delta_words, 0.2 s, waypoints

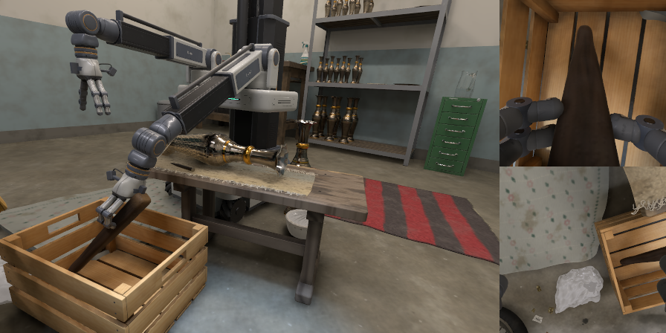R -499 88 847, 0 100 0, 80 0 -60, 126, tips 0 -75 146, 12 74 147, -12 74 147. L -344 376 629, -35 92 -19, 29 30 91, 32, tips 0 26 130, 12 -22 131, -12 -24 131. Camera 593, 2 29 96, 100 -6 0

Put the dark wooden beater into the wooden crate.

R away 1 L right 2 down 36 away 3 ccw 1 close 14t500486494i500511496m500514494
